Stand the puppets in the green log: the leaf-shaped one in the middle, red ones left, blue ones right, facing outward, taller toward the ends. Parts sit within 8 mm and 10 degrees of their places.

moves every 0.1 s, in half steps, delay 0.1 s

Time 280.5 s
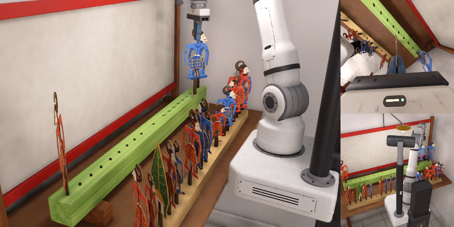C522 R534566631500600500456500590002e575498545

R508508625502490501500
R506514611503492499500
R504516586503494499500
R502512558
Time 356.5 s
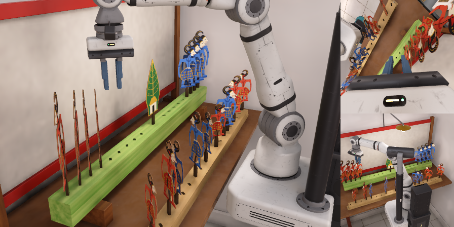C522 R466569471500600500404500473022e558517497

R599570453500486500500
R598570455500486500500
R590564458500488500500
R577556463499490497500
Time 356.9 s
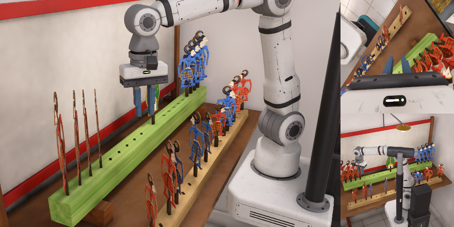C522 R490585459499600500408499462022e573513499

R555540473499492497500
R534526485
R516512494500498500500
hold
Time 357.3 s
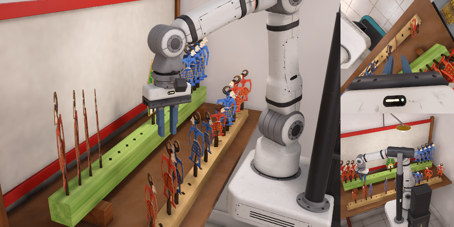C522 R502594453500600500410500457022e579511500

hold
hold
hold
R499528502
R499558502
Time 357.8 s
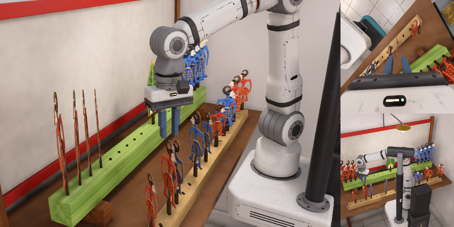C522 R503595453500600500410500456022e580511500

R499574502
R500568500
R500540500
R500514500
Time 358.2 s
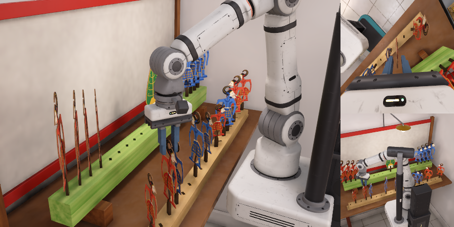C522 R502608453500600500410500456022e576512497

hold
hold
R500500500500500500478
hold
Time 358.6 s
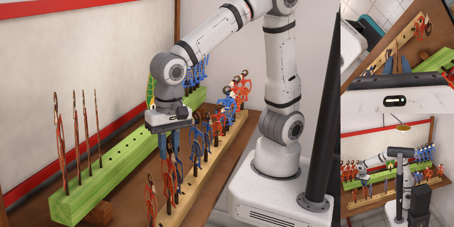C522 R502610453500600500410500456022e575512497

hold
hold
hold
hold
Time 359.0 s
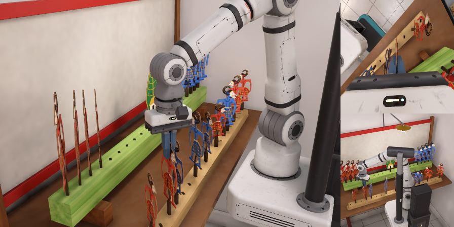C522 R502610453500600500410500456002e575512497

R500496500
R500484500
R500468500
R503440499
R499418502
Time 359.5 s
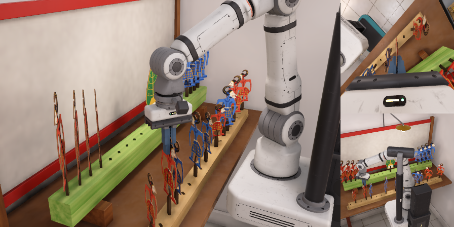C522 R502607453500600500410500456002e576512498

R481410518500504500500
R456416537500508500500
R429428557500512500500
R414438570500514500500
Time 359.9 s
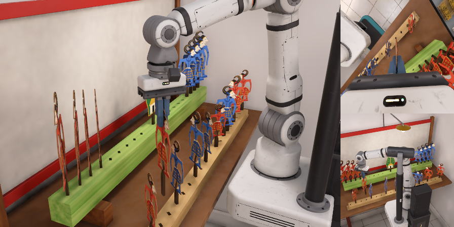C522 R498589457500600500409500459002e579511500

R406448578500514500500
R406456580502514501500
R402466582502516501500
R400478581502516501500
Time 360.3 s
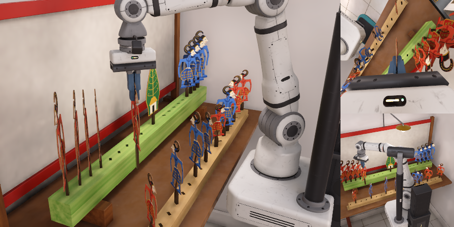C522 R477576475500600500405500470002e568513500

R404498572500514500500
R416512562500512500500
R439514542501510503500
R462510524501506503500
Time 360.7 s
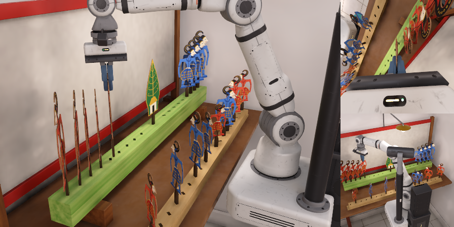C522 R458576490501600500402501479002e552519502

R484504510
hold
hold
hold
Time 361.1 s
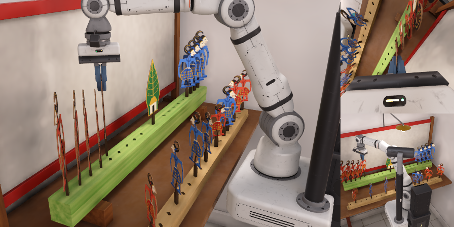C522 R455577492500600500402500481002e548521503

hold
hold
R504500497
R506502496
R511502496
